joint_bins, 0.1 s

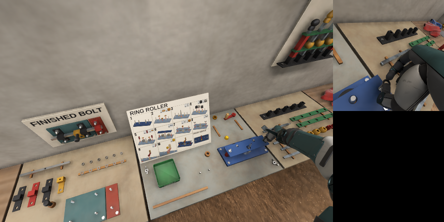R joints -33 48 86 8 19, 618 397 92, -6 20 -98, 95 31 0, 3, tips 18 33 107, 19 58 108, 7 44 67. Torso joints 625. Base. Head 66 49. Camera -28 244 774, 27 60 -76, 91 -41 0

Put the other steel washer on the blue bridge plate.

128 128 128 128 128 0 128 128 128 128 128 128 128 128 128 128 128 128 128 128 128
